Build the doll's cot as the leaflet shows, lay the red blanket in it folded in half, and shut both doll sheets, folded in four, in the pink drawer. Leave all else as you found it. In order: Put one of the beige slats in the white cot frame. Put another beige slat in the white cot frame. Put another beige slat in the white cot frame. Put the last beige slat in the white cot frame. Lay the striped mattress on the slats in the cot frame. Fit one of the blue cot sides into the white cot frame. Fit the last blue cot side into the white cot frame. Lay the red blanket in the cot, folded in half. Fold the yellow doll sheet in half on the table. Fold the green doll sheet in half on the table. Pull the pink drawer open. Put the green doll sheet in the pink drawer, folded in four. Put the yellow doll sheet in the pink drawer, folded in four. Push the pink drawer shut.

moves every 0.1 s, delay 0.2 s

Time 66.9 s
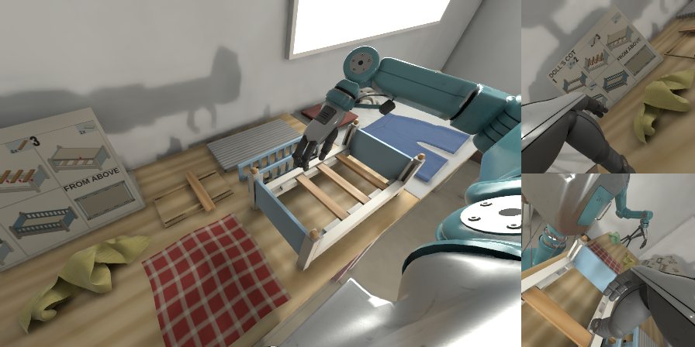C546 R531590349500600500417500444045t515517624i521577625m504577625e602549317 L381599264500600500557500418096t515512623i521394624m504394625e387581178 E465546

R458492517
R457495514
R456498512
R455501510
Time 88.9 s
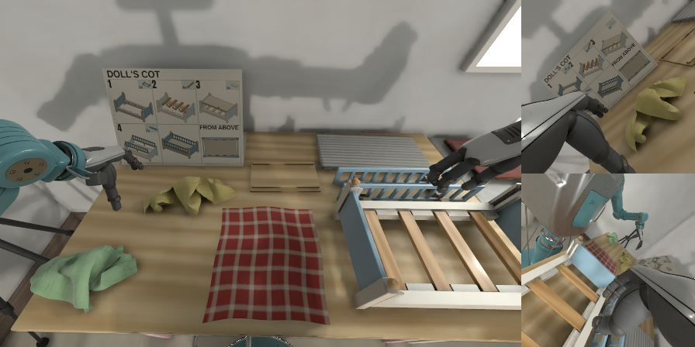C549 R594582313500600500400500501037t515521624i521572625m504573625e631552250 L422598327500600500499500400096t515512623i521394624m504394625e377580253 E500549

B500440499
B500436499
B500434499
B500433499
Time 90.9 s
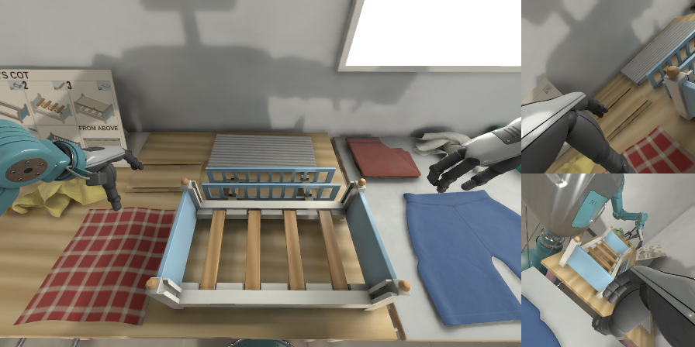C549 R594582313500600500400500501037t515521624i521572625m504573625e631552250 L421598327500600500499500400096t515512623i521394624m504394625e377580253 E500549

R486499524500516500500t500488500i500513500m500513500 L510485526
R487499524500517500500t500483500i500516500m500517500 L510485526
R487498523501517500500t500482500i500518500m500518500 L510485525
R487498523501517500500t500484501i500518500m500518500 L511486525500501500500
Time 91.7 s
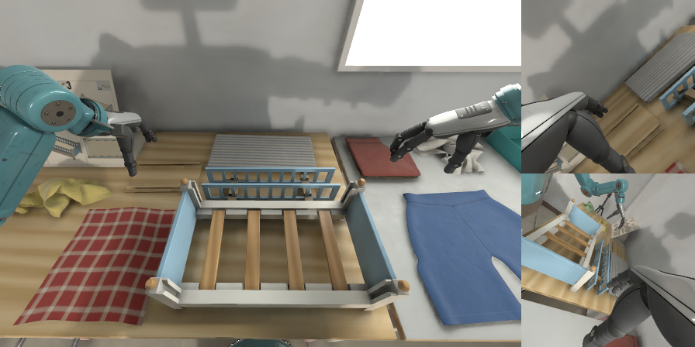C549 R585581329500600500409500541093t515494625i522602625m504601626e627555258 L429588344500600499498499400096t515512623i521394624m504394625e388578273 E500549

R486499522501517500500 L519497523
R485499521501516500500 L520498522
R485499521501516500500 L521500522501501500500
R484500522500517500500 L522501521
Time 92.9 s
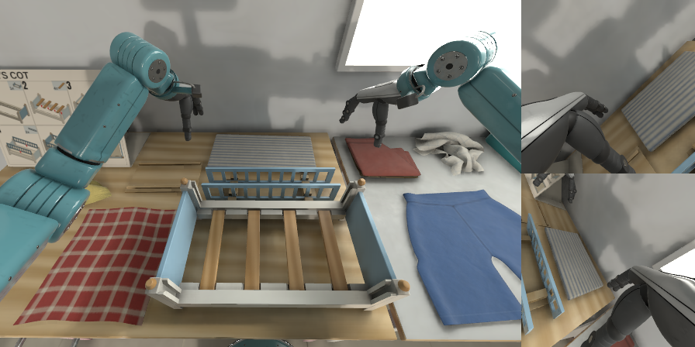C549 R561583359500600499459501591096t515488623i521602625m504606626e609560282 L455587372500600499495499400096t515512623i521394624m504394625e415571296 E500549

R471506524500516500500 L517511515
R472507524500516499500 L514512513
R473510522501517499500 L512513512
R475514521501516500500 L511514511
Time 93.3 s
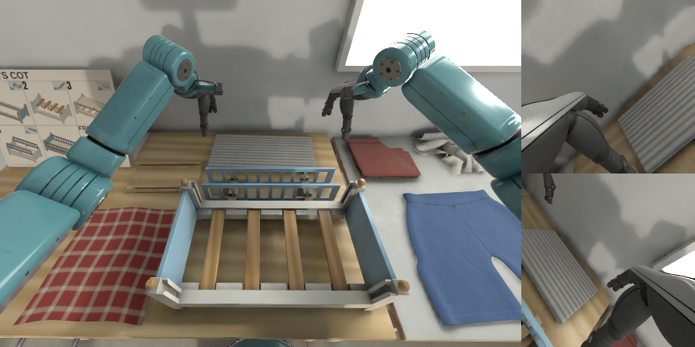C549 R548586370500600499483501599096t515488623i521602625m504606626e596560292 L463591380500600499495499400096t515512623i521394624m504394625e425569299 E500549

R479517518501510500500 L510516509
R482520515501504500500 L509518508
R486524513 L508520508
R488527512500500500500 L509521508
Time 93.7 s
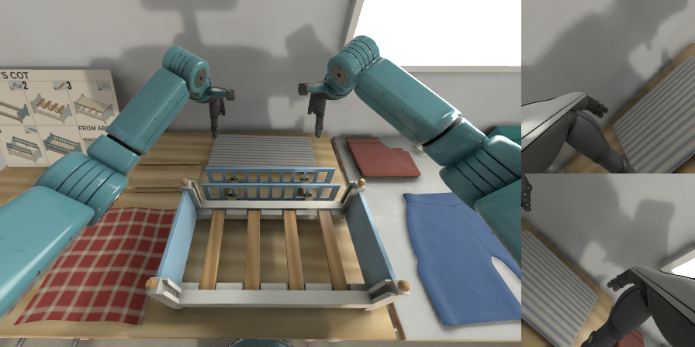C549 R539590378500600499503501600096t515488623i521602625m504606626e582560299 L467596384500600499495499400096t515512623i521394624m504394625e431568300 E500549

R489529511 L508521507
R488530510 L508520507
R489530509 L508520507
R490528509 L508519507
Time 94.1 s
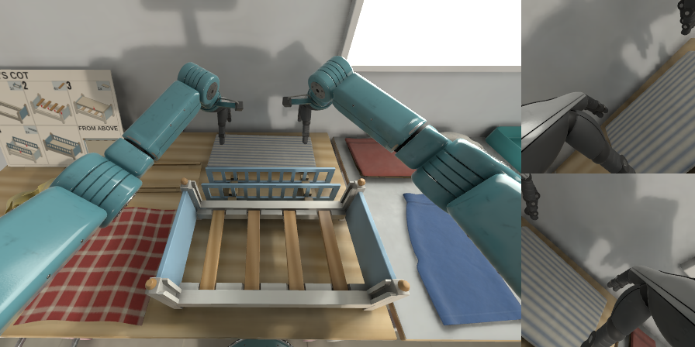C549 R532602384500600499505501600096t515488623i521602625m504606626e573563300 L472605388500600499495499400096t515512623i521394624m504394625e436569301 E500549

R494518505 L505512505
L501504502
R500500500
hold
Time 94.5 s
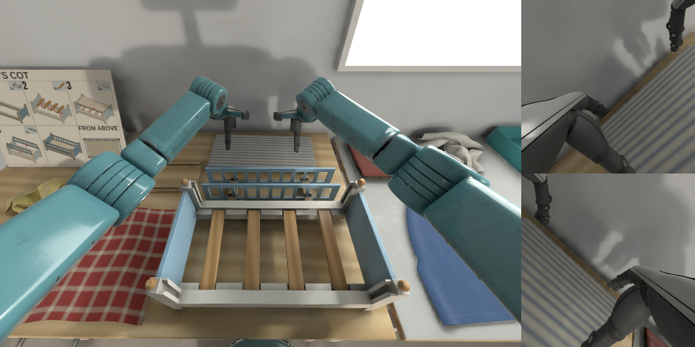C549 R528613387500600499505501600096t515488623i521602625m504606626e566566301 L474613390500600499495499400096t515512623i521394624m504394625e441568301 E500549

hold
hold
hold
hold
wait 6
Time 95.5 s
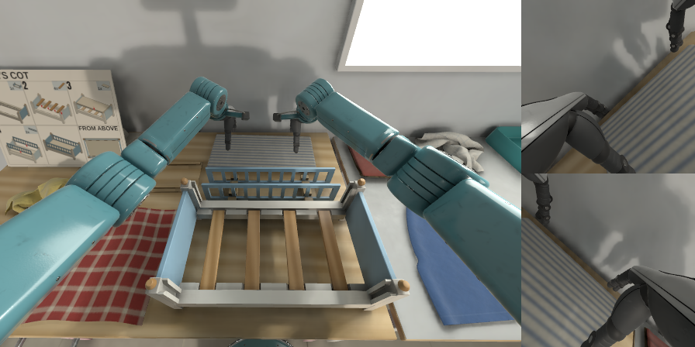C549 R528613387500600500505500600096t515488623i521602625m504606626e566566301 L474613390500600500495500400096t515512623i521394624m504394625e441569301 E500549

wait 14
R500502500 L500501500
R500509500 L500509500
R500517500 L500517500
R500521500 L500521500
R500520500 L500520500
R500517500 L500518500
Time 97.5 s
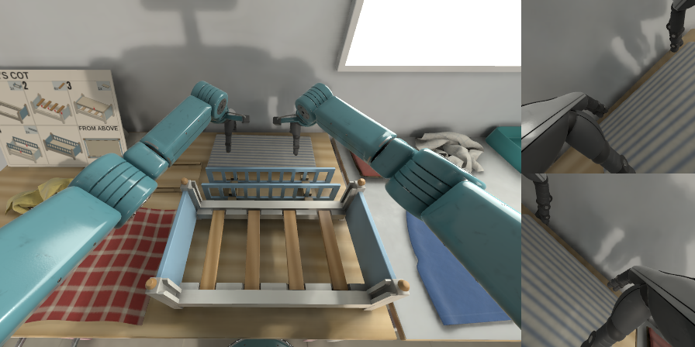C549 R528615387500600500505500600096t515488623i521602625m504606626e565567300 L474615390500600500495500400096t515512623i521394624m504394625e442570300 E500549

R500514500 L500515500
R500510500 L500510500
R500506500 L500506500
R500504500 L500503500
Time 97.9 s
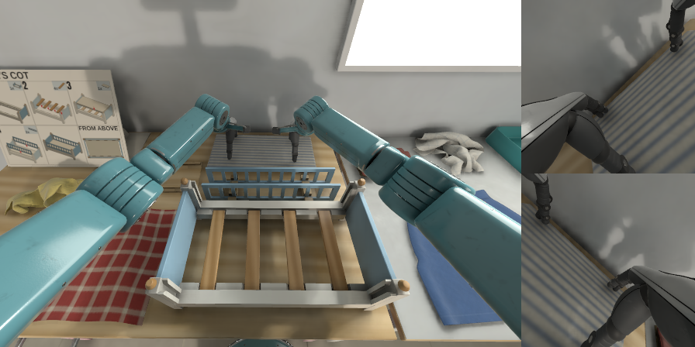C549 R528624387500600500505500600096t515488623i521602625m504606626e563570299 L474624390500600500495500400096t515512623i521394624m504394625e444571300 E500549

R500506500 L500504500
R500507500 L500506501
R500508500m501501500 L500507501
R500508500
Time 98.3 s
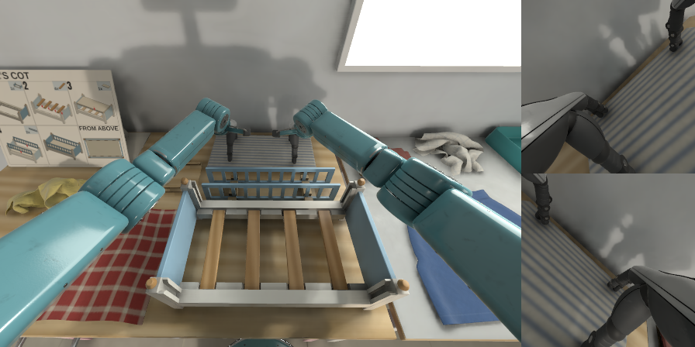C549 R528625388500600501505499600096t515488623i521602625m504606625e562571299 L474625391500600500495500400096t515512623i521394624m504394625e444571300 E500549

hold
hold
L499506499m501498501
Rm501502500
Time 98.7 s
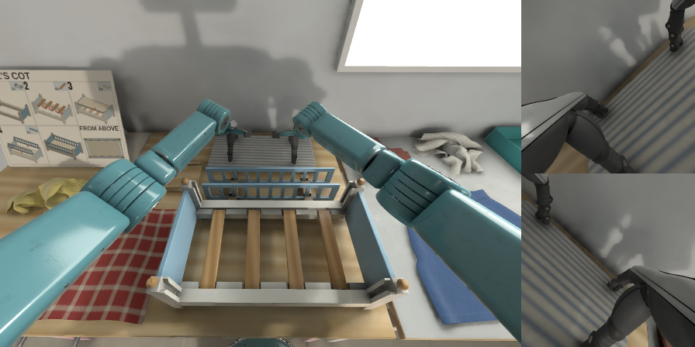C549 R528625389500600502505498600096t515488623i521603625m504606625e562571300 L475626391500600502495502400096t515512623i521394624m504395625e445571300 E500549

Ri500503499m501502501
hold
Rt501501500m502502501
Lm501498500
hold
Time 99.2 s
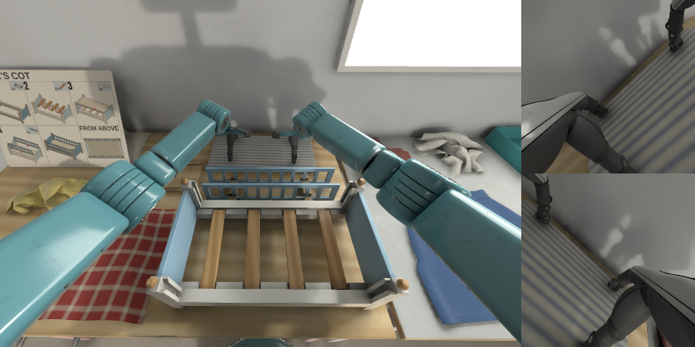C549 R528625389500600502505498600096t515487623i521604625m504606625e562571300 L475625391500600502495502400096t515512623i521394624m504394625e445572300 E500549

Rm502503500
Rt500507503i500498501m501499501 Lt500499500i500501500m501500500
R500506500t500512502i500493500m500493500 L499505500t500493501i500507501m501507500
R500503500i500489501m500487501 L499503500t500489501i500512501m500512500
Rt500514501i500489500e500496502 L500502500t500485501i500514500m500513500
Rt500507501i500496500m500487501 Lt500492501i500505500m500514501
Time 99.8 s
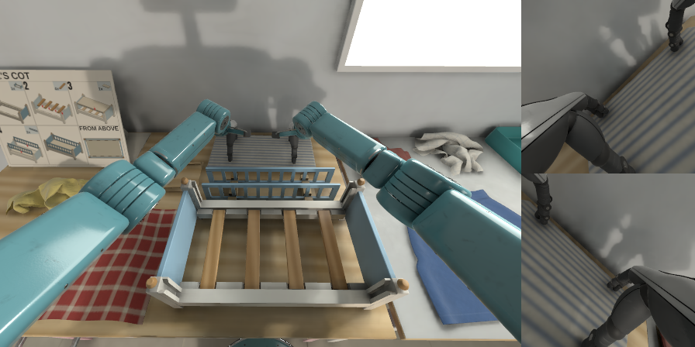C549 R528625388500600502505498600096t515490623i521601626m504606625e562571300 L475625391500600502495502400096t515511623i521397625m504394625e444572300 E500549

Rt500506500i500496500m500494500 Lt500493500i500504500m500506501
Rt500505500m500495500 Lt500496500m500506500
Rm500495500 L499503499t500488500i500508500m500503500
Rm500494500 Lt501474499i500517500m500509500
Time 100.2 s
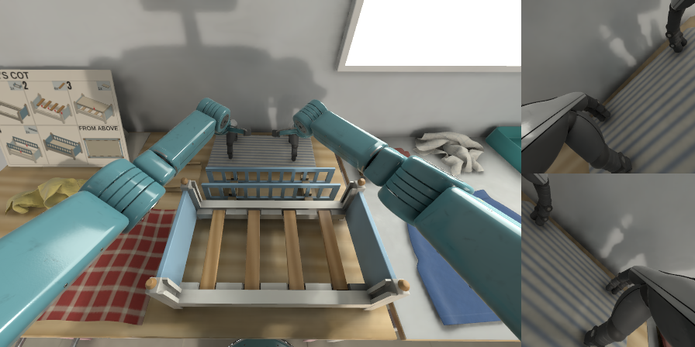C549 R528625388500600501505499600078t515500624i521591626m504596625e563570300 L475625391500600501495501400077t515499624i521409625m504406625e445571300 E500549

Lt502467497i499520499m500511500
Rt500504501m500499501 Lt501481499i500510500
Rt500511500i500494500m500498500 L499504500500500500500t500499500i500498500m500503500
Rt500517500i500490500m500496500 Lt499517501i501491500m500501500
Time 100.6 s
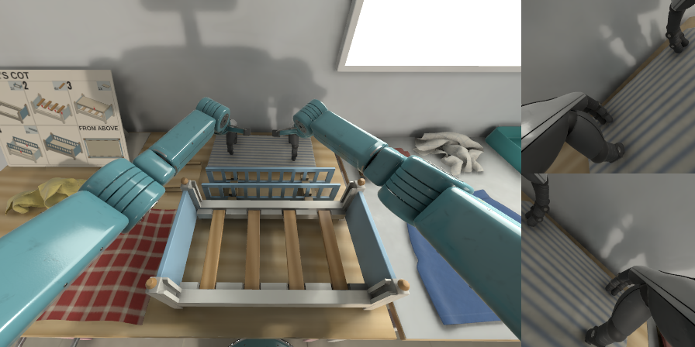C549 R528625388500600501505499600074t515502624i521590626m504592625e563570300 L475625391500600500495500400038t516474623i521425625m504416625e445571300 E500549

Rt501518499i500490500m500495500 Lt499522501i501484500m500495500
Rt501512500m500494500 Lt499524500i501482499m500493500
Rt500503500i500498500 Lt499522500i500489500
Rt500496500i500501500m500499500 Lt499517499i500498500
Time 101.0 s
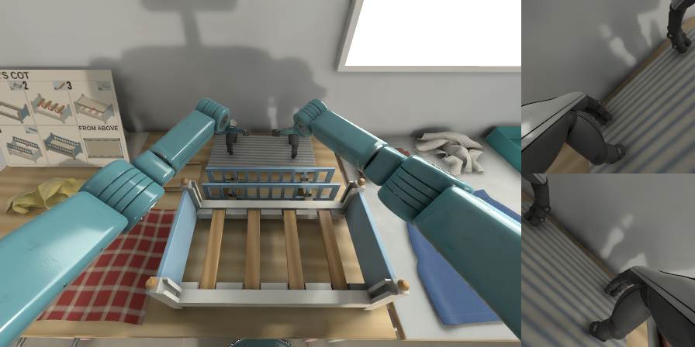C549 R528625388500600500505500600056t515515624i521583626m504589625e563570300 L474625391500600501495501400055t516485624i521415625m504416625e444572300 E500549

R500501501500500500500 L500500501t500511499i499503501m500498501
Lt500498500m500498501
Lt500493501m500498501
Lt500492501i500501500
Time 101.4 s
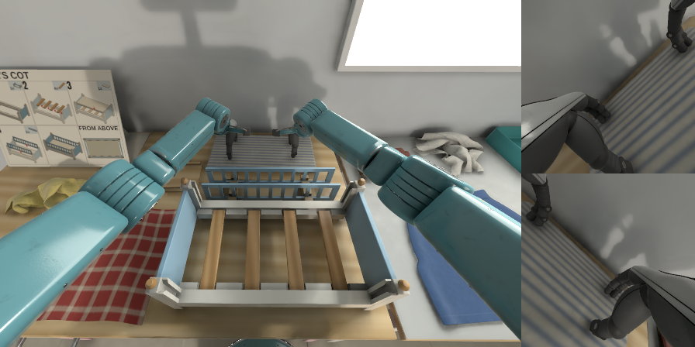C549 R528625388500600500505500600055t516514624i521583626m504586625e563570300 L474625391500600500495500400080t515505623i521409625m504411625e444572300 E500549

Lt500495501
R500498500t500497500i500503500m500501500 L501497499
R499493500t500495500 L502488498
R498489500i500501499m500499500 L504482495500500499500
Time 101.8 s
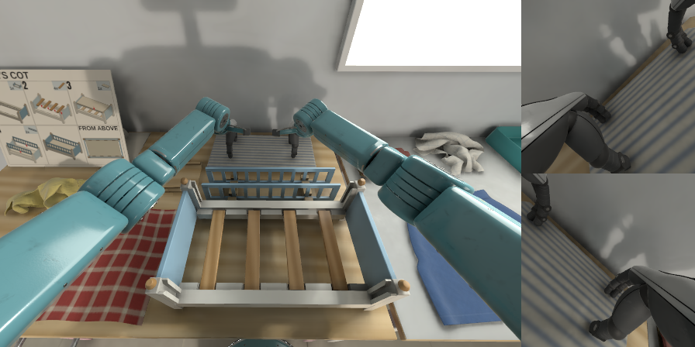C549 R528625388500600500505500600057t516513624i521583626m504587625e563570300 L475625391500600500495500400071t515497624i521411626m504411625e444571300 E500549

R497488499t500493500i500504499m500502500 L506481492500500498500
R496488500500500501500i500504500 L509484486500500497500m500501500
R496489500 L514486481499500495500
R494489499500500503500 L516488477499500494500
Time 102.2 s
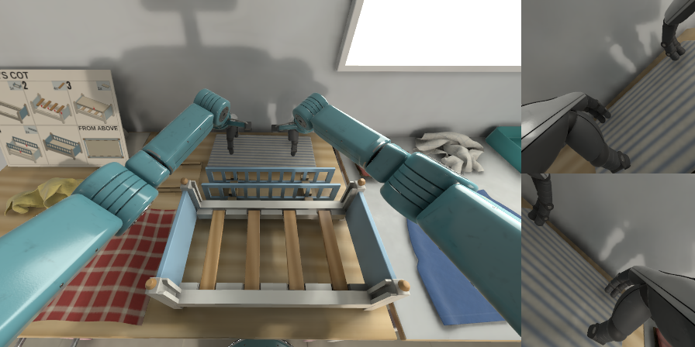C549 R527620388500600501505499600065t515507624i521587625m504587625e563569300 L477617388502600501495501400071t515496625i521411626m504410626e441573299 E500549

R491489498500500506500 L517489476499501493500
R488489498500500508500 L517489475499501493500
R487489498500500509500 L517488475499500493500
R487490498500500509500 L517488476499500494500
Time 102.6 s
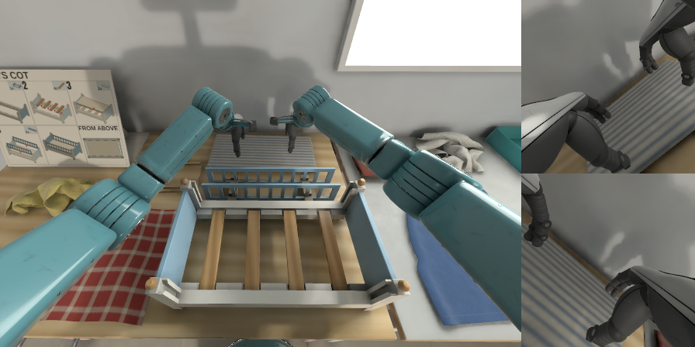C549 R524615387493600501505500600070t515504624i521590625m504589625e564568300 L484612378511599500495501400070t515496625i521411626m504411626e436579296 E500549

R488490498500501509500 L517489476499500494500
R490492498500500507500 L513492481499500495500
R495496499500500503500 L506496491
hold
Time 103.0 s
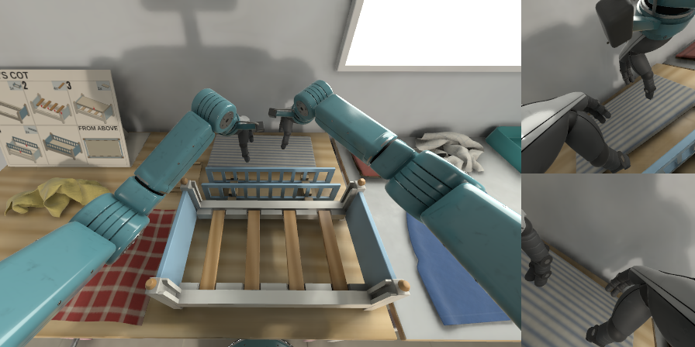C549 R519611387482598501505500600070t515504624i521590625m504589625e565568300 L490608369519598499495500400070t515496625i521411626m504411626e435585292 E500549

hold
hold
B501500500
B509503500
B522507500
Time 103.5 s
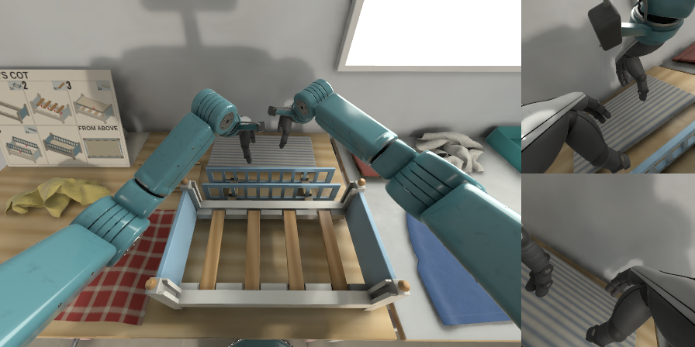C549 R517610386479598501505500600070t515504624i521590625m504589625e565568300 L492607367521598499495500400070t515496625i521411626m504411626e435586292 E500549

B531510500
B529509501
R500500500 B516505501
hold
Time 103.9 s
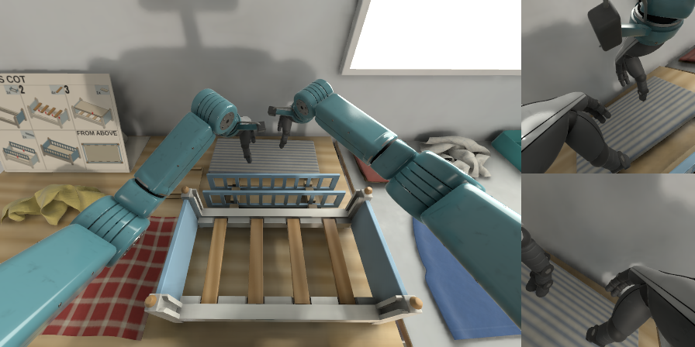C549 R517610386479598501505500600070t515504624i521590625m504589625e566568300 L492607367521598499495500400070t515496625i521411626m504411626e435586292 E500549

hold
hold
hold
hold
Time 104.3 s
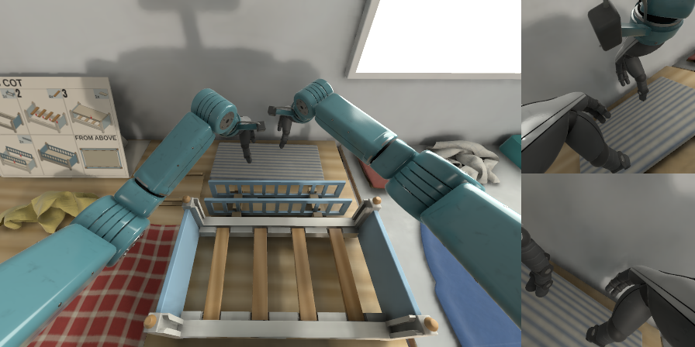C549 R517610387479598501505500600070t515504624i521590625m504589625e565568300 L492606367521598499495500400070t515496625i521411626m504411626e435586292 E500549

hold
Lt500492500i500496501m500488500
Lt500488499i501484497m500481498
Lt500489500i502482496m500481498
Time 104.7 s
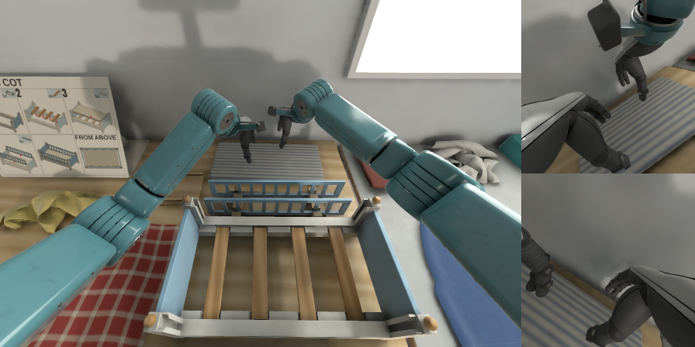C549 R517610387479598501505500600070t515504624i521590625m504589625e565568300 L492607367521598499495500400070t515496625i521411626m504411626e435586292 E500549

Li502482495m500481496
Lt500498500i502482493m500482495
Li501483492m500484495
Li501483491m500489497
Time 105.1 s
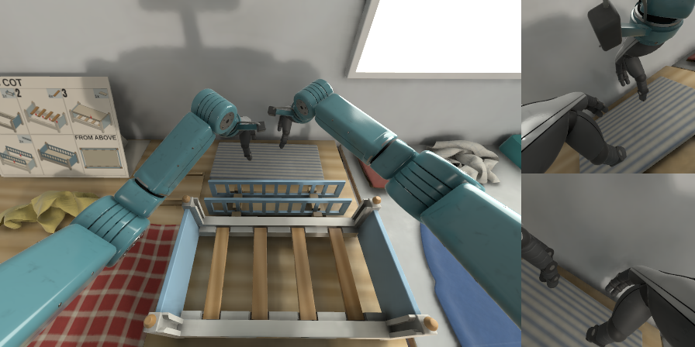C549 R517610387479598501505500600070t515504624i521590625m504589625e565568300 L492607367521598499495500400079t515485625i523393622m504390624e435586292 E500549

Li501488493m500492498
Lm500493498
Lm500493498
Lm500494497
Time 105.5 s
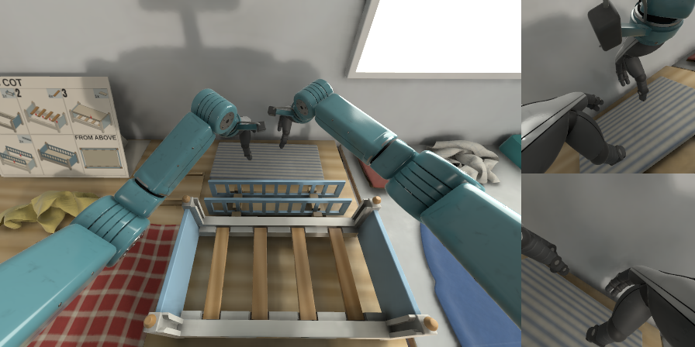C549 R517610387479598501505500600070t515504624i521590625m504589625e565568300 L492607367521598499495500400096t515484624i524372612m504372619e435586292 E500549

Li500499499m500496498
hold
Rt502501502i499497501m500509500
Rt503494501
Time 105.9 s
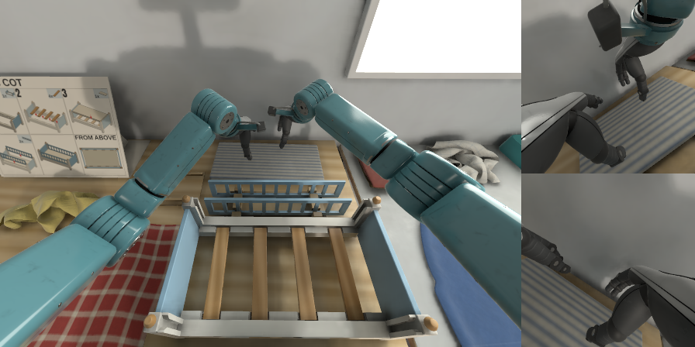C549 R517610387479598501505500600070t515504624i521590625m504589625e565568300 L492607367521598499495500400096t515484624i524371611m504365616e435586292 E500549

Rt503489499i499498501m500509500 Lt500499500
Rt501485498i500501501m500507500
Rt500487497i500502500
Rt499489497i500503500m500504500
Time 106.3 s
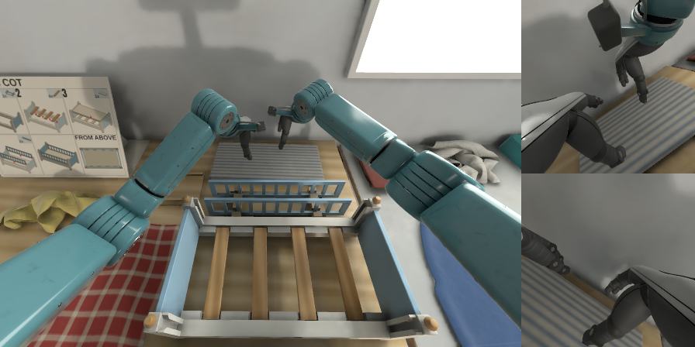C549 R517610387479598501505500600078t518499625i520587626m504597625e565568300 L492607367521598499495500400096t515484624i524372612m504364616e435586292 E500549

Rt499488495i500504500
Rt499491497i500503500
Rt499493497i500502500m500501500
Rt499495498i500503500
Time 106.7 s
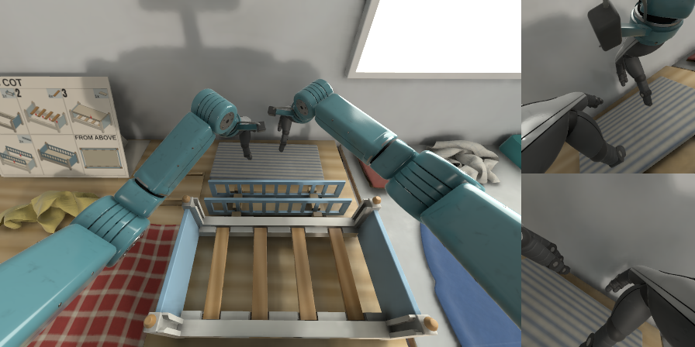C549 R517610387479598501505500600096t517482621i520592627m504603625e565568300 L492607367521598499495500400096t515484624i524372612m504364616e435586292 E500549

Rt499495497
Ri500503500
Ri500503499
Ri500504499
hold
Ri500501500 Li500497498
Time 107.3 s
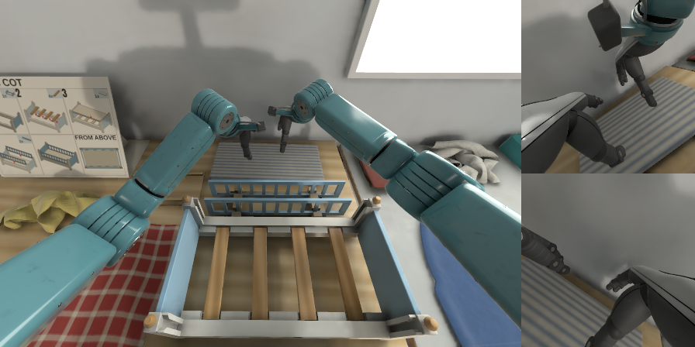C549 R517610387479598501505500600096t516474617i521596627m504604625e565568300 L492607367521598499495500400096t515484624i524372612m504364616e435586292 E500549

hold
Ri501500500
Ri500501500 Li501494494m500492495
Lm501488490
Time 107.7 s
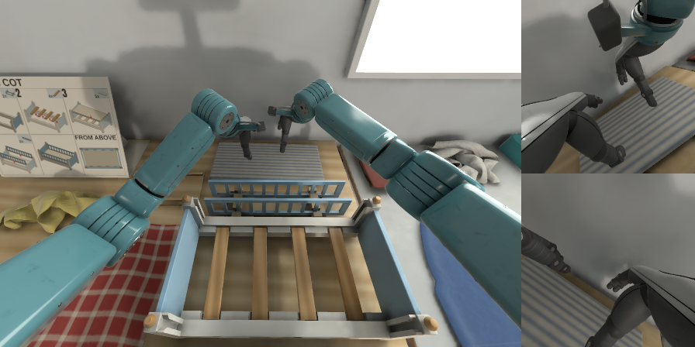C549 R517610387479598501505500600096t516474616i521599626m504604625e565568300 L492607367521598499495500400096t515484624i524370611m504364616e435586292 E500549

Li502493493m501488490
Ri500502499 Li501494494m500491492
Lm500495496
Ri500502500 Lm500496497
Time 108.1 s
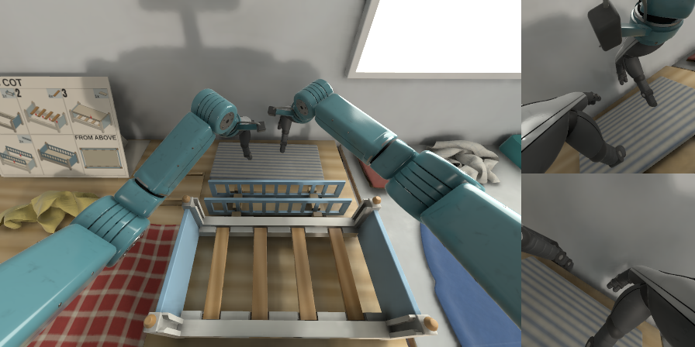C549 R517610387479598501505500600096t516474616i521600626m504604625e565568300 L492607367521598499495500400096t515484624i525365606m504355609e435586292 E500549

Ri500498501 Lt501501500i500499499
Ri500498501 Lt502501500m500499499
Ri500502499
Lt502500500
